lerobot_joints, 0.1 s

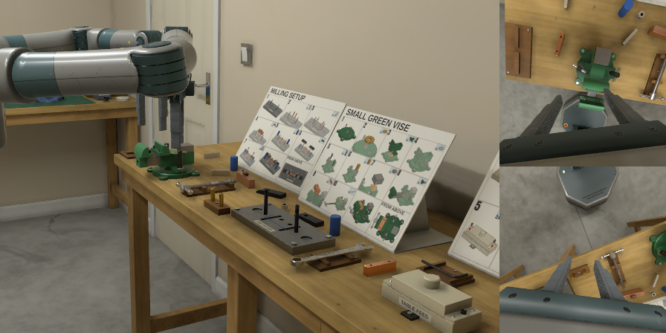R joints 97 51 -87 118 -82 95 -83, 525 -258 187, 0 0 -100, 50 87 0, 52. L joints 95 30 -89 103 -86 93 92, 592 111 162, 1 1 -100, 31 -95 0, 95. Torso joints 707. Base. Camera -78 -1696 535, 48 84 -26, 87 -49 2
{"right_j1.pos": 97.4, "right_j2.pos": 51.3, "right_j3.pos": -87.0, "right_j4.pos": 118.0, "right_j5.pos": -81.8, "right_j6.pos": 95.4, "right_j7.pos": -82.7, "right_grip.pos": 40, "left_j1.pos": 94.8, "left_j2.pos": 29.6, "left_j3.pos": -88.8, "left_j4.pos": 102.7, "left_j5.pos": -85.8, "left_j6.pos": 92.7, "left_j7.pos": 91.5, "left_grip.pos": 74, "t1.pos": 706.7, "forward.pos": 0.0, "left.pos": 0.0, "turn_left.pos": 0.0}

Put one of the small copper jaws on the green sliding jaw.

{"right_j1.pos": 97.4, "right_j2.pos": 51.3, "right_j3.pos": -87.0, "right_j4.pos": 118.0, "right_j5.pos": -81.8, "right_j6.pos": 95.5, "right_j7.pos": -82.6, "right_grip.pos": 40, "left_j1.pos": 94.8, "left_j2.pos": 31.8, "left_j3.pos": -89.4, "left_j4.pos": 94.9, "left_j5.pos": -86.3, "left_j6.pos": 92.9, "left_j7.pos": 104.8, "left_grip.pos": 74, "t1.pos": 706.7, "forward.pos": -0.2, "left.pos": 0.1, "turn_left.pos": 0.0}
